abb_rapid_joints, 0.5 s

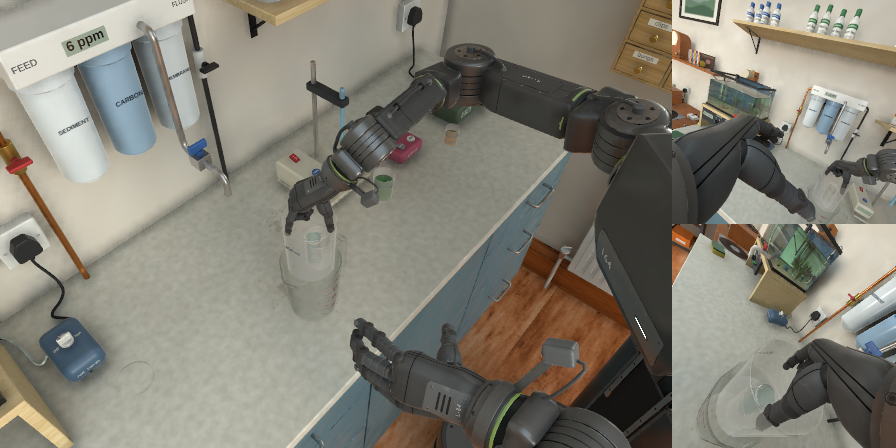R joints 78 56 -79 108 55 -67 51, 572 -219 232, 4 0 -100, 100 9 4, 45, tips 14 0 106, 13 77 107, 6 37 62, -8 34 55, -18 33 50. L joints 39 46 -12 134 68 -64 78, 463 106 433, 10 -89 -45, -99 -3 -16, 81, tips 13 10 103, 18 -89 104, 3 -89 105, -11 -90 102, -24 -88 86. Torso joints 817. Camera 550 381 923, -3 -66 -75, -100 5 0
T_ROB_R: MoveAbsJ [78.2,56.1,-78.8,107.9,54.6,-66.7,51.1], vmax, fine, tool0;
T_ROB_R: g_MoveTo 44.8;
T_ROB_R: Set_thumb [14.0,-0.4,105.9];
T_ROB_R: Set_index [12.9,77.2,106.9];
T_ROB_R: Set_middle [5.7,36.8,62.3];
T_ROB_R: Set_ring [-8.1,33.6,55.0];
T_ROB_R: Set_little [-18.0,33.1,50.2];
T_ROB_L: MoveAbsJ [38.9,46.5,-12.1,133.6,68.5,-63.7,77.7], vmax, fine, tool0;
T_ROB_L: g_MoveTo 80.6;
T_ROB_L: Set_thumb [12.6,10.3,103.3];
T_ROB_L: Set_index [17.8,-89.0,104.3];
T_ROB_L: Set_middle [3.3,-89.5,105.3];
T_ROB_L: Set_ring [-10.6,-90.1,102.1];
T_ROB_L: Set_little [-23.6,-87.9,85.8];
Set_torso [816.6];

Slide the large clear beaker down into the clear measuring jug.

T_ROB_R: MoveAbsJ [67.7,53.9,-84.2,102.9,41.9,-55.3,57.0], vmax, fine, tool0;
T_ROB_R: g_MoveTo 80.0;
T_ROB_R: Set_thumb [16.0,-36.4,88.9];
T_ROB_R: Set_index [14.1,115.4,86.0];
T_ROB_R: Set_middle [5.6,36.8,62.4];
T_ROB_R: Set_ring [-8.2,33.8,54.4];
T_ROB_R: Set_little [-17.8,33.2,50.2];
T_ROB_L: MoveAbsJ [38.6,46.5,-12.0,133.7,68.4,-63.6,77.6], vmax, fine, tool0;
Set_torso [817.6];
